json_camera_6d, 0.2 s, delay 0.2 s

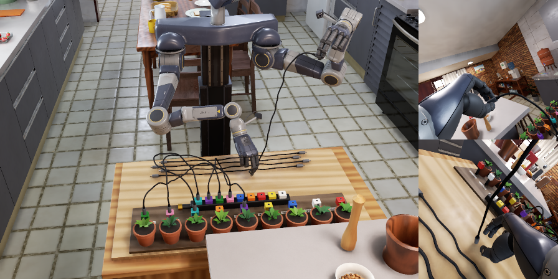R 164 110 1710, 4 85 53, 42 47 -78, 26, tips 15 26 124, 24 67 126, 6 67 125, -10 40 66, -22 39 60. L 372 -283 1411, -49 87 -8, 19 19 96, 7, tips 15 -36 125, 23 -57 126, 6 -58 125, -10 -43 56, -22 -42 51. Base. Camera 1125, -2 -83 -56
{"right": {"position": [0.164, 0.110, 1.710], "rotation": [0.908, -0.253, 0.333, 0.416, 0.468, -0.779], "gripper": 0.026, "thumb": [0.015, 0.026, 0.124], "index": [0.024, 0.067, 0.126], "middle": [0.006, 0.067, 0.125], "ring": [-0.010, 0.040, 0.066], "little": [-0.022, 0.039, 0.060]}, "left": {"position": [0.372, -0.283, 1.411], "rotation": [-0.850, -0.457, 0.262, 0.193, 0.193, 0.962], "gripper": 0.007, "thumb": [0.015, -0.036, 0.125], "index": [0.023, -0.057, 0.126], "middle": [0.006, -0.058, 0.125], "ring": [-0.010, -0.043, 0.056], "little": [-0.022, -0.042, 0.051]}, "base": [0.000, 0.000, 0.000]}

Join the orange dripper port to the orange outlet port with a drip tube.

{"right": {"position": [0.172, 0.111, 1.714], "rotation": [0.906, -0.259, 0.335, 0.420, 0.449, -0.789], "gripper": 0.025, "thumb": [0.015, 0.027, 0.124], "index": [0.024, 0.067, 0.125], "middle": [0.006, 0.067, 0.126], "ring": [-0.010, 0.040, 0.066], "little": [-0.021, 0.039, 0.060]}, "left": {"position": [0.372, -0.283, 1.411], "rotation": [-0.850, -0.458, 0.261, 0.192, 0.193, 0.962], "gripper": 0.000, "thumb": [0.019, -0.054, 0.118], "index": [0.021, -0.046, 0.122], "middle": [0.006, -0.051, 0.122], "ring": [-0.010, -0.043, 0.056], "little": [-0.022, -0.042, 0.051]}, "base": [0.000, 0.000, 0.000]}
